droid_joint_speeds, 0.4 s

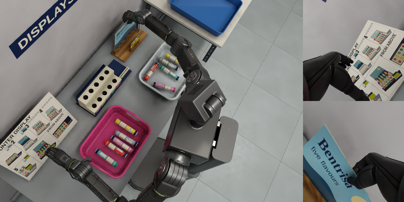R joints 32 55 -16 48 59 -39 -26, 557 -642 218, 9 -26 -96, 99 -8 11, 0, tips 13 33 104, 18 44 106, 3 44 104, -11 41 103, -23 41 92. L joints 13 41 -21 101 24 -33 2, 594 271 244, 52 9 -85, -79 42 -44, 81, tips 13 10 103, 18 -89 104, 3 -90 105, -11 -90 102, -24 -88 86. Torso joints 909. Base. Camera 262 392 1641, -1 -38 -93, -94 -31 14

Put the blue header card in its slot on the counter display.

[-0.02, 0.14, 0.03, 0.24, -0.04, -0.17, 0.18, 1.00, 0.000, 0.000, 0.000, -0.001, -0.003, 0.002, 0.000, -0.006, 0.001, 0.001, -0.003, -0.002, -0.001, -0.004, 0.000, 0.00, 0.00, 0.00, 0.00, 0.00, 0.00, 0.00, 0.00, 0.000, 0.000, 0.000, 0.000, 0.000, 0.000, 0.000, 0.000, 0.000, 0.000, 0.000, 0.000, 0.000, 0.000, 0.000, 0.000, 0.000, 0.000, 0.000]
